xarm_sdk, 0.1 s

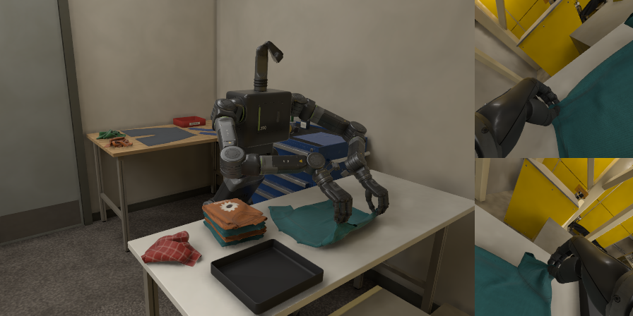R 601 -103 912, 18 1 -98, 98 0 18, 0, tips 15 40 123, 21 54 126, 4 53 125, -13 48 122, -27 49 109. L 557 181 846, 15 0 -99, -99 -1 -15, 0, tips 17 -43 122, 21 -58 125, 4 -57 125, -13 -54 122, -28 -55 110. Base. Camera 1303 -1098 1482, -77 57 -29, 59 81 2
right.set_servo_cartesian([601.3, -102.7, 911.8, 169.6, -0.3, 90.1])
right.set_gripper_position(0)
right.move_thumb(14.7, 40.4, 123.4)
right.move_index(20.5, 53.7, 125.7)
right.move_middle(4.2, 52.7, 124.9)
right.move_ring(-12.5, 47.8, 121.7)
right.move_little(-27.3, 49.0, 109.5)
left.set_servo_cartesian([557.2, 180.7, 845.9, -171.5, 0.2, -89.6])
left.set_gripper_position(0)
left.move_thumb(16.6, -43.1, 121.7)
left.move_index(21.5, -57.8, 125.0)
left.move_middle(4.2, -57.4, 124.7)
left.move_ring(-12.8, -53.8, 121.8)
left.move_little(-27.7, -55.3, 109.6)
base.move(0.0, 0.0, 0.0)

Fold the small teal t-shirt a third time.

right.set_servo_cartesian([575.9, -102.3, 920.3, 168.7, -0.1, 90.1])
right.move_thumb(17.3, 54.3, 118.3)
right.move_index(20.7, 44.3, 122.2)
right.move_middle(4.7, 49.4, 123.5)
right.move_ring(-12.5, 48.4, 121.7)
left.set_servo_cartesian([552.4, 180.3, 849.0, -170.0, 0.1, -89.7])
left.move_thumb(16.5, -51.9, 118.3)
left.move_index(20.9, -49.7, 121.9)
left.move_middle(4.7, -54.5, 122.8)
left.move_ring(-12.8, -53.7, 121.8)
left.move_little(-27.6, -55.3, 109.6)
